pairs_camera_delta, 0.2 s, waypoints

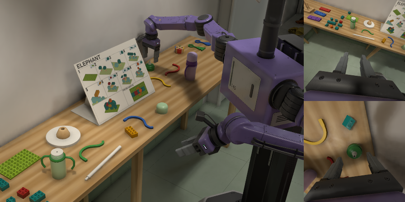R -7 -247 2405, -4 85 52, -73 -38 56, 73. L 102 153 1357, -72 35 60, 43 -46 78, 38. Base. Camera 1120, 4 -85 -52

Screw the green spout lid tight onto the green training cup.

R: position x=-4 y=+32 z=+18 rotation rx=+0.1 ry=-0.2 rz=-0.1 grip=-1 | L: position x=+0 y=+0 z=+0 | base forward=+0 left=+0 turn_left=+0.0
